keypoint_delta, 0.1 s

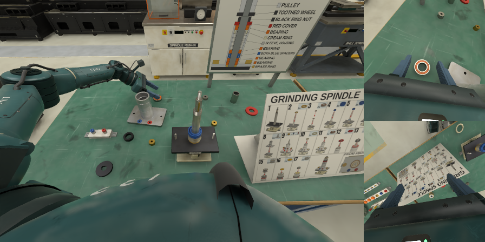R 388 112 188, 0 100 0, -97 0 26, 110. L -131 454 574, 73 67 14, 19 0 -98, 65. Base. Head 15 50. Camera 503, 0 77 64, 100 0 0

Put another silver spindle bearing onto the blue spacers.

R500500500 L500503500499499501499499501 B500500500
